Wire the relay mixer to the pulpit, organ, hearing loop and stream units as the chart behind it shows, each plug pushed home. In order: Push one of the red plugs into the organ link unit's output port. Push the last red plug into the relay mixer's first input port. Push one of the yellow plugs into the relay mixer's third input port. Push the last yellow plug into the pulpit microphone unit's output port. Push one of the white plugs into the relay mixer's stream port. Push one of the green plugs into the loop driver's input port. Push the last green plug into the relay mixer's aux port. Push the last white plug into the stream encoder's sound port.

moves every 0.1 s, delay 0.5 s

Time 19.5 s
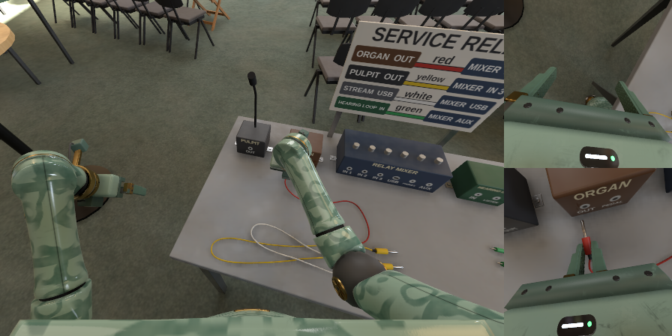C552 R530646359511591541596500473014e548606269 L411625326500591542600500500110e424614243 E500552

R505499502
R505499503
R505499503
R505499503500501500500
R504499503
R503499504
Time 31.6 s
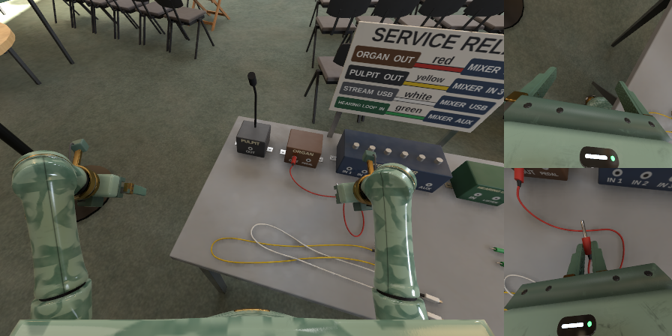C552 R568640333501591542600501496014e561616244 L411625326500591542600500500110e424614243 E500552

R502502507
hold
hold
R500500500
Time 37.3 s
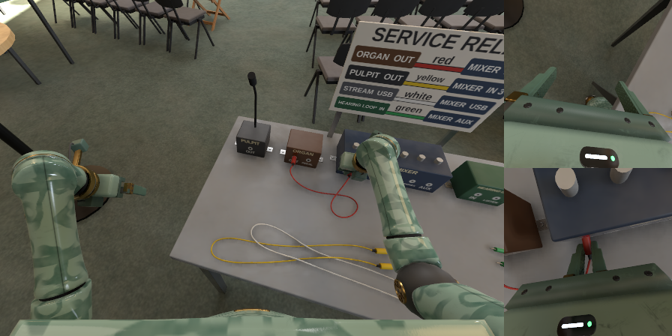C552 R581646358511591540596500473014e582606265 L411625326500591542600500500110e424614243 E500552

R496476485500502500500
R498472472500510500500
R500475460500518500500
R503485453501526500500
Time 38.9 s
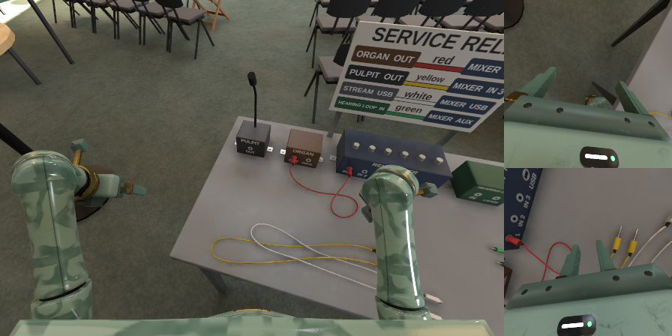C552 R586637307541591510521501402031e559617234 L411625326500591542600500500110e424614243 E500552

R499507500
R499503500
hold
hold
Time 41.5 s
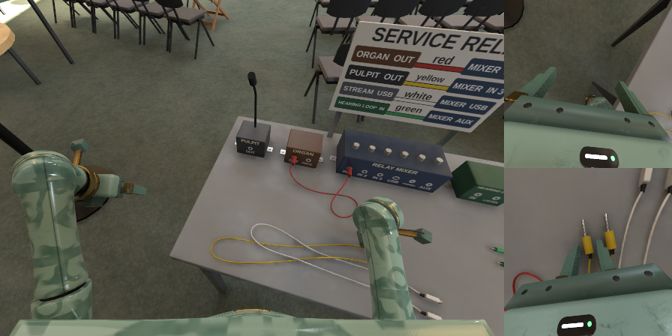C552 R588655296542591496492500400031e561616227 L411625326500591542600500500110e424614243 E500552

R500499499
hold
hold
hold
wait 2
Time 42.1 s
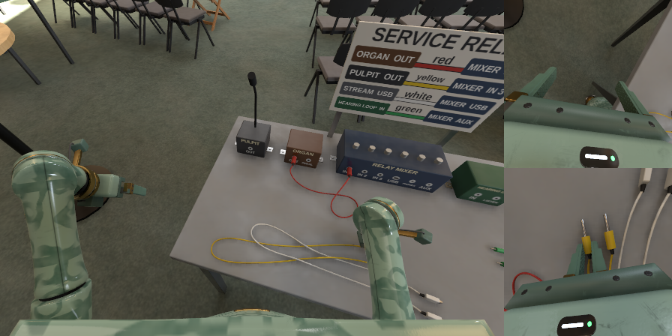C552 R588654296542591497492500400014e561616226 L411625326500591542600500500110e424614243 E500552

R500486500
R500473501500499500500
R502465507500491500500
R504464515500483499500e506501512
R507476523500474499500e526500509
R509489528500468500500e543498504
R509498529499466501500e554494501
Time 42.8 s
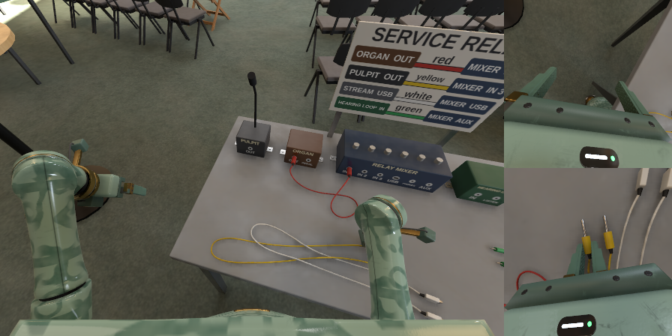C552 R588649296542591497493500400014e557616228 L411625326500591542600500500110e423614243 E500552

R508502529500466501500e559489501
R507504529500465501500e560484501
R507505530500464501500e558480504
R507507531500465501500e552477507
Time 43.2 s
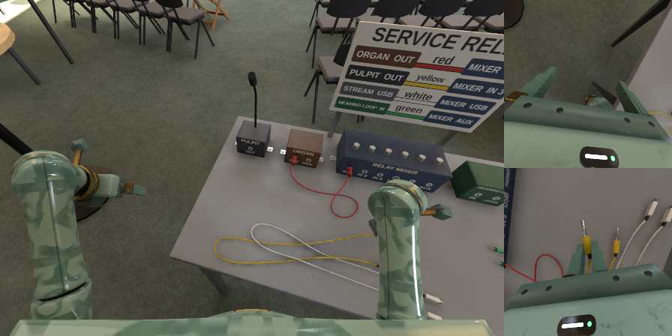C552 R591638305541590513530500404014e567616232 L411625326500591542600500500110e424614243 E500552

R508508533500466501500
R509509536500470501500
R509510535501477501500
R508509530501488500500
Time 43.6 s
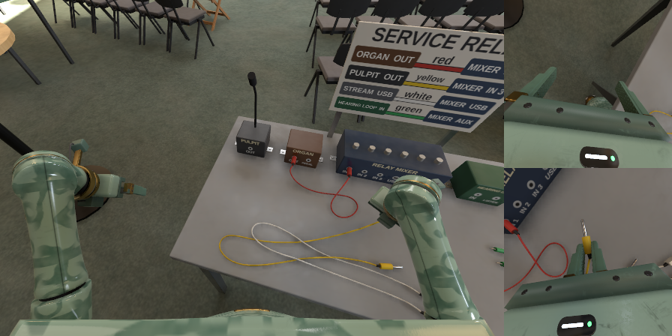C552 R594640320527591532578499437014e592610233 L411625326500591542600500500110e423614243 E500552

R507508523
R504506515
R502503508
hold
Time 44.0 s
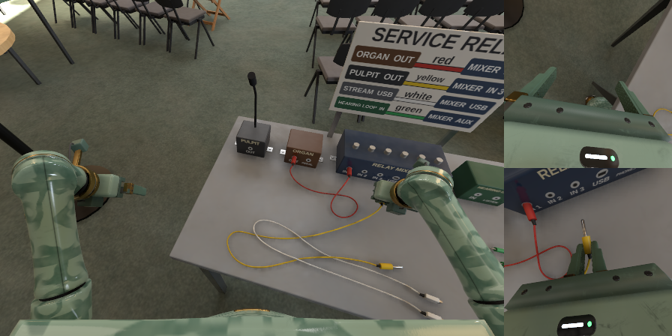C552 R597643333513591540595500470014e605602241 L411625326500591542600500500110e423614243 E500552

R501500500
hold
hold
hold
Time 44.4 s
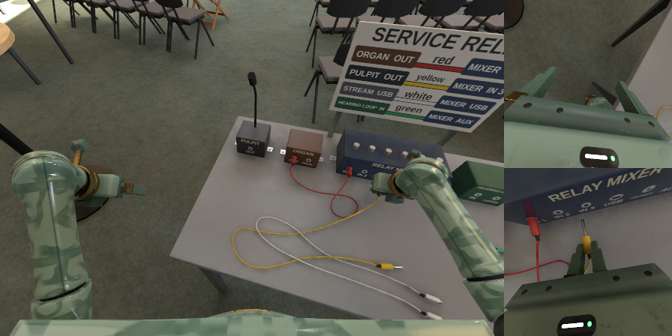C552 R599646341512591541596500473014e604601247 L411625326500591542600500500110e424614243 E500552

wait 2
R502499501
R504499502
R505499502
R506500502
R506499502
R504499502
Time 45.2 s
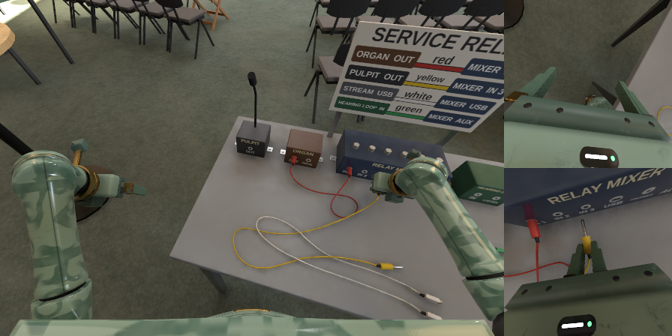C552 R600646341512590541596500473014e605601247 L411625326500591542600500500110e424614243 E500552

R503499504
R502500505
R501500505
R501499505
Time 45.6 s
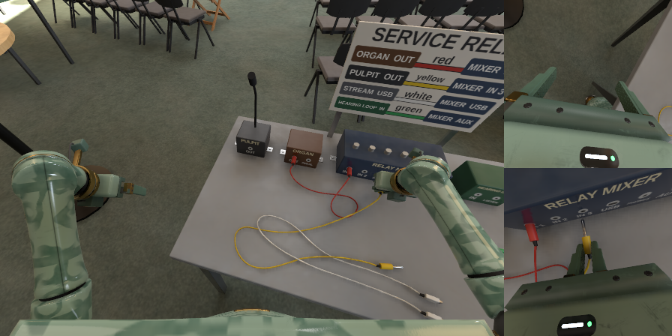C552 R602646342512590541596500473014e605601248 L411625326500591542600500500110e423614243 E500552

R501499505
R501499505
R502499505
R502500505
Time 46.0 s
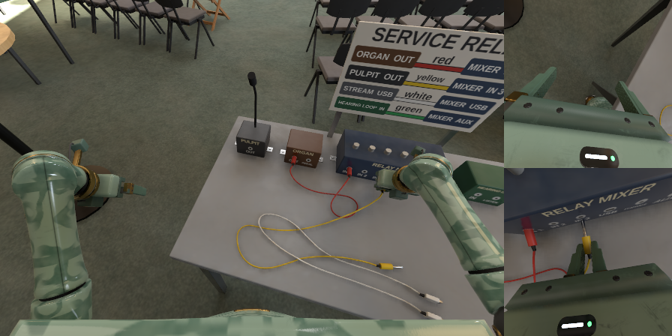C552 R603646344512590541596500473014e605600249 L411625326500591542600500500110e423614243 E500552

R502499505
R502499506
R503499507
R503500507
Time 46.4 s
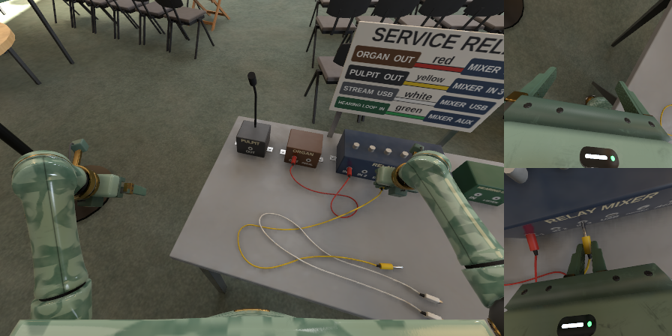C552 R604646346512591541596500473014e605600252 L411625326500591542600500500110e424614243 E500552

R503500507
R503499507
R504500509
R504500510
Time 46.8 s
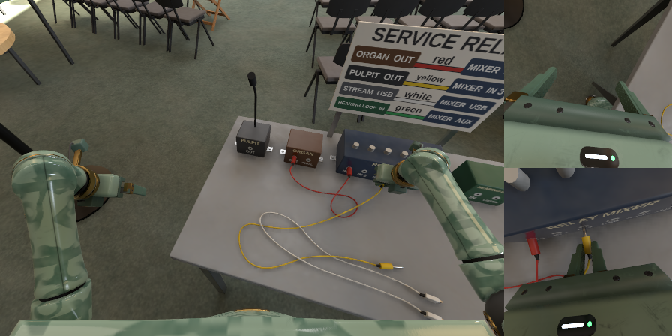C552 R604646348511591540596500473014e604600254 L411625326500591542600500500110e424614243 E500552

R504499511
R504499511
R504499511
R505499512
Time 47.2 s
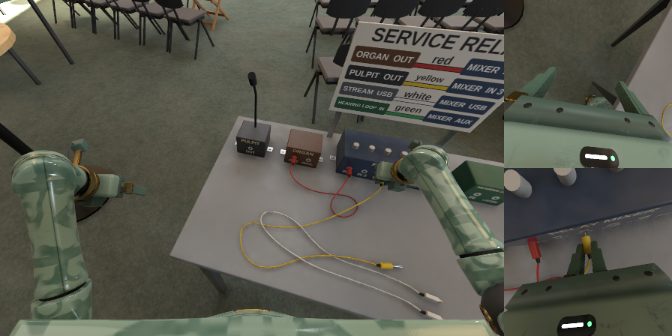C552 R605646350511591540596500473014e604599257 L411625327500590543600500500110e424614244 E500552

R505499513
R501501502500500500500
R501500502502500500500
hold
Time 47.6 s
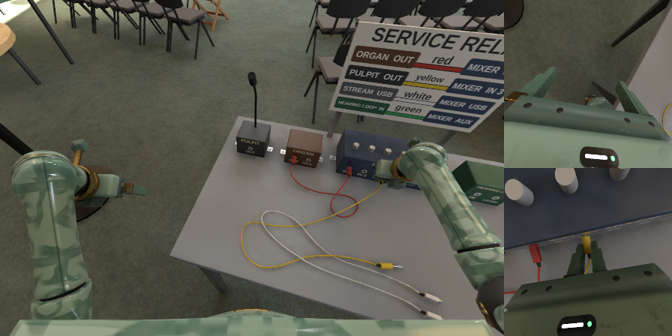C552 R605646352511591540596500473014e603599259 L411625327500590543600500500110e424614244 E500552

hold
R501500503
hold
hold
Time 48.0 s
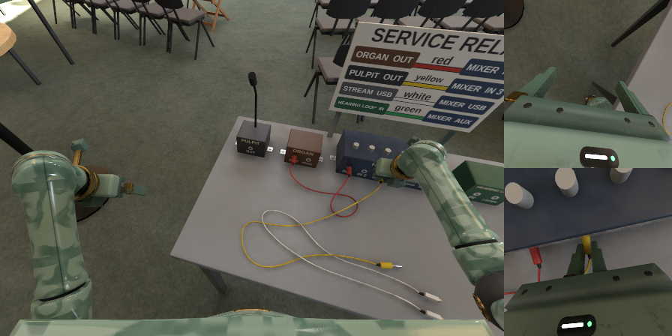C552 R605646351511591539596500473014e603599257 L411625326500591542600500500110e423614243 E500552

R501499502502501499500
R501499501
hold
R500499501501500500500
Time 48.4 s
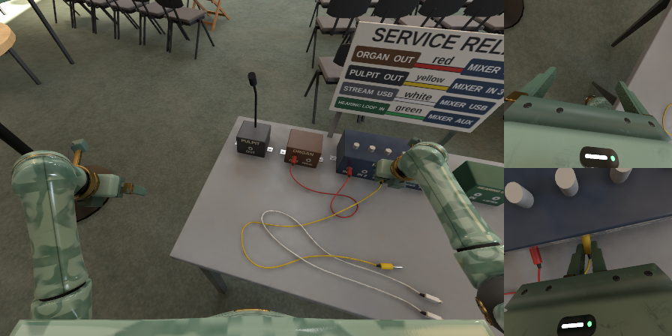C552 R605646352511591540596500473014e603599258 L411625326500591543600500500110e424614243 E500552

hold
hold
R500499500501500500517
R500497498500500500500
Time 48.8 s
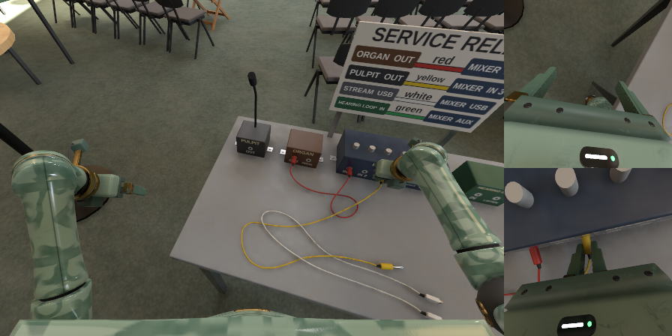C552 R605646352512591540596500473014e603599257 L411625326500591542600500500110e424614243 E500552

R499489494
R497479489
R493470482500498500500
R487465476500496500500
R479466470500491500500
R473471466500487500500
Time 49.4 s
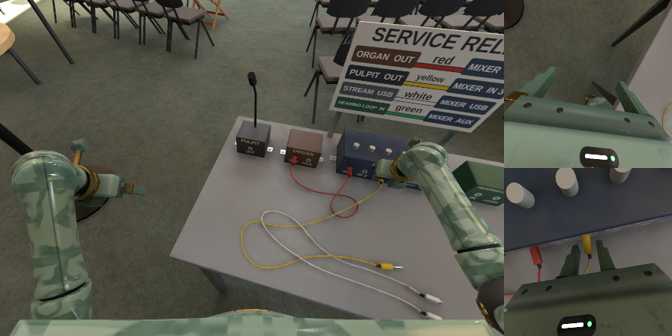C552 R605645351511591540596500473031e604599256 L411625326500591542600500500110e423614243 E500552

R472478467500486501500
R475485472499487501500
R481490479499491500500
R487493486500494500500
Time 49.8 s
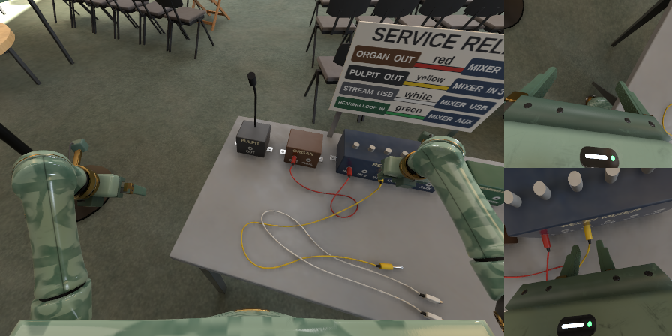C552 R601632343510591541597500477031e609597249 L411625326500591542600500500110e423614243 E500552

R493497493
R498499498
R500500499499499500500
hold
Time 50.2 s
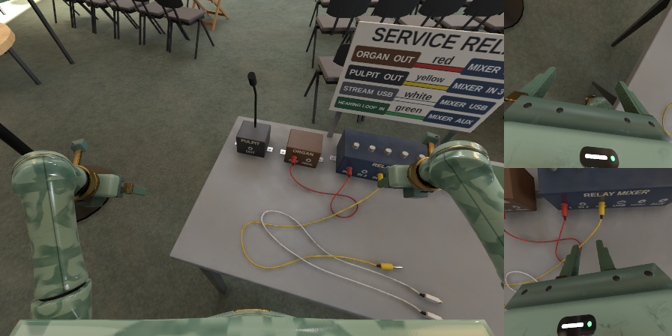C552 R590623330502591542600500496031e614595241 L411625326500591542600500500110e423614243 E500552

hold
hold
hold
hold
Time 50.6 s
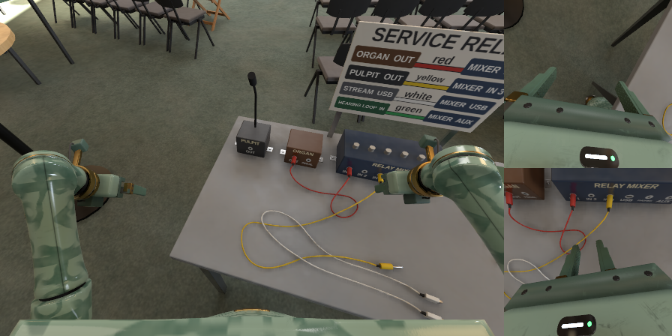C552 R588622327500590543600500500031e615594240 L411625326500591542600500500110e423614243 E500552

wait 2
B500500497
B500500489
B500501478
B500501467
B500501457
B499501448
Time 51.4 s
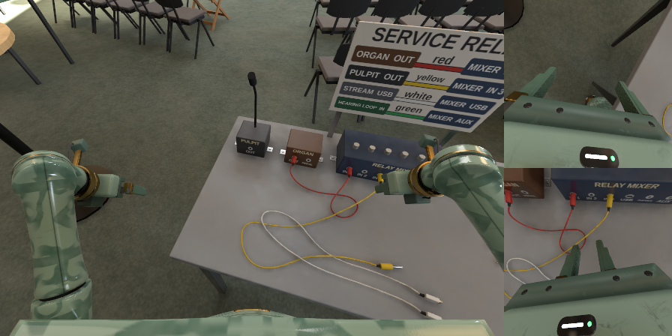C552 R588622327500591542600500501031e615594240 L411625326500591542600500500110e424614243 E500552

B499501440
B500501432
B500502428
B500502424
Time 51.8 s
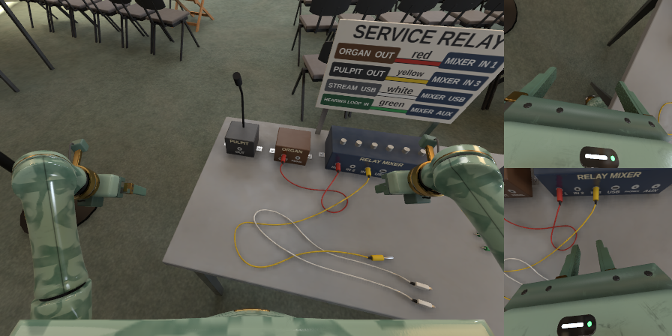C552 R588622327500591542600500501031e615594240 L411625326500591542600500500110e424614243 E500552

B500502422
B499502423
B499502424
B500501428
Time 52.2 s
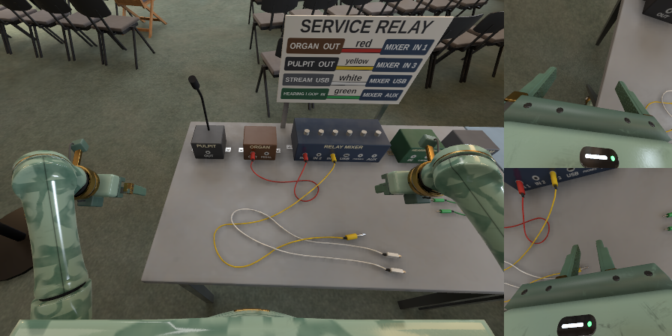C552 R588622327500591542600500501031e614594243 L411625326500591542600500500110e423614241 E500552

B500501432
B500501440
B500501448
B499501457
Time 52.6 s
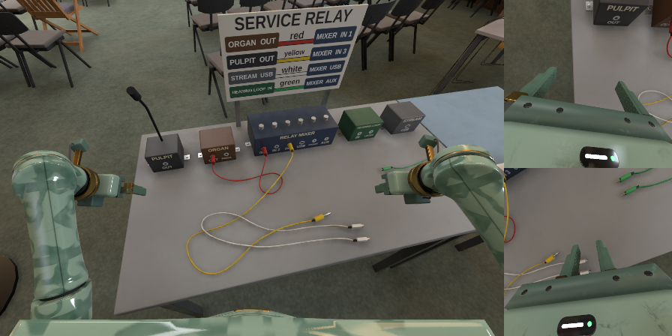C552 R588622327500591542600500501031e615594240 L411625326500591542600500500110e423614243 E500552

B499501467
B500501478
B500500490
hold
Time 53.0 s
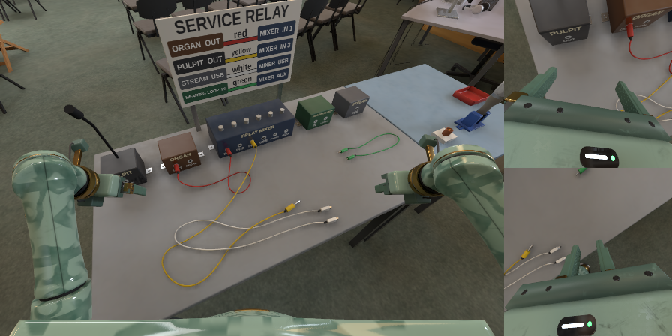C552 R588622327500591542600500501031e615594240 L411625326500591542600500500110e423614243 E500552

hold
L513501500500503500460
L527503501500507500460
L541505501500509500460
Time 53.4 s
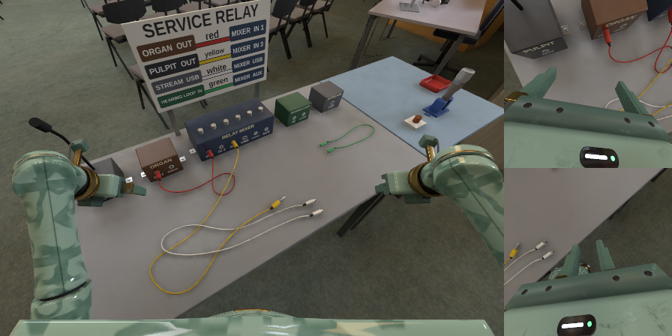C552 R588622327500591542600500501031e615594240 L411625326500591542600500500110e424614243 E500552

L551506502500511500460
L557506502500513500460
L559507502500513500500
L559507502500513499500
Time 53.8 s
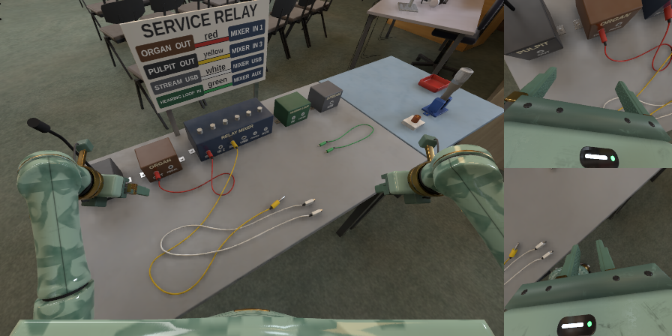C552 R588622327500591542600500501031e615594240 L419626327503591542600500493070e425615243 E500552

L560507502500514499500
L560507502500514500500
L560507501500514500500
L560507501500514499500
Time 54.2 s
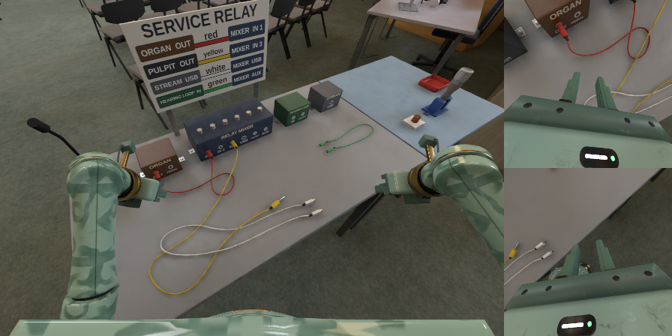C552 R588622327500591542600500501031e615594240 L441628328509591541597501477030e433616243 E500552

L560508502500513499500
L559509502500513499500
L559509501500513499500
L559510501500513499500
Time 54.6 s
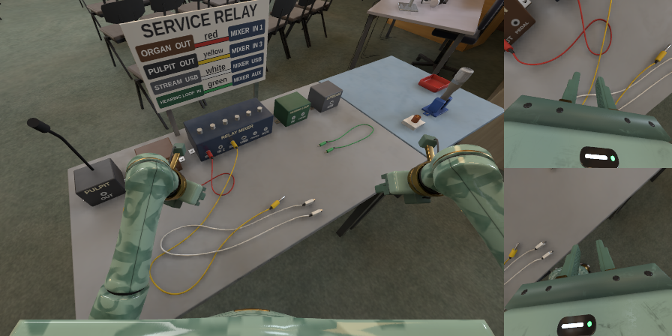C552 R588622327500591542600500501031e615594240 L467632329517591538590501457030e440615246 E500552

L557512502500513499500e512491523
L550515501500512499500e505491525
L539518501500509500500e505492520
L522520500500505500500
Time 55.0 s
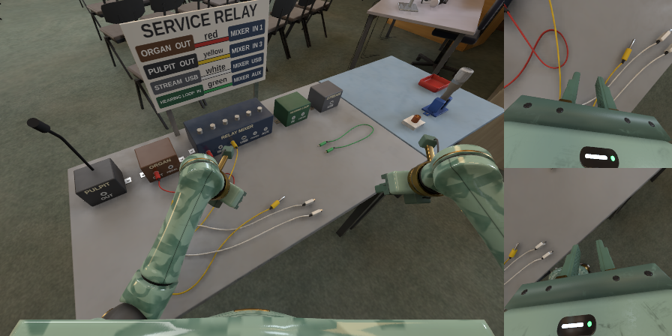C552 R588622327500591542600500501031e615594240 L494635330525591534580501440030e449614251 E500552

L507520500500502499500
L500515500
L498508500
L499503500
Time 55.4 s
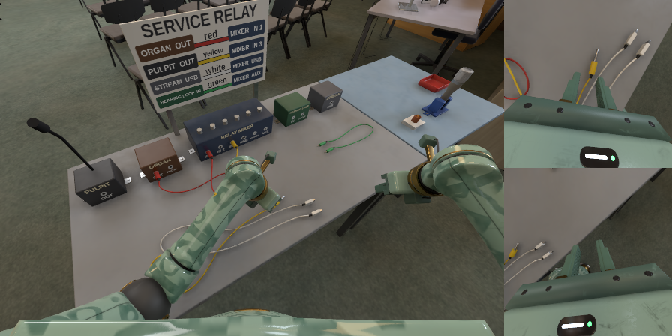C552 R588622327500591542600500501031e615594240 L517643330530591529568501427030e453610261 E500552

hold
hold
L499500500
hold
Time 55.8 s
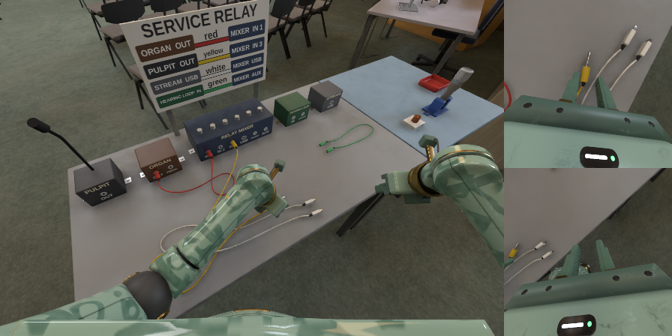C552 R588622327500591542600500501031e615594240 L518648330531591529567500426030e452610261 E500552

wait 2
L500501500
L500502502499499500500
L499503503
L499504503
L500505502
